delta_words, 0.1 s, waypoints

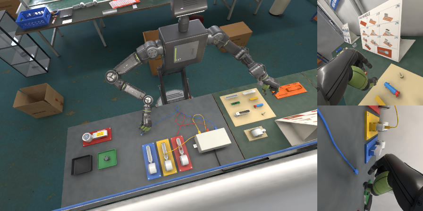R -196 990 358, -65 63 -42, 53 -1 -85, 13, tips 15 27 124, 15 66 125, 6 43 75, -10 41 66, -21 39 60. L 693 882 555, 23 95 -23, -92 29 26, 16, tips 15 -25 124, 15 -69 125, 6 -43 74, -10 -40 66, -21 -39 60. Base. Camera 1043, -6 87 49, 100 7 0

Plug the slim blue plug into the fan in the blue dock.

R right 10 down 25 ccw 11 open 1t500499501i500500500m500500500r501500500l500500499 L right 1 close 1t500501500i500500500m500500500l499500500
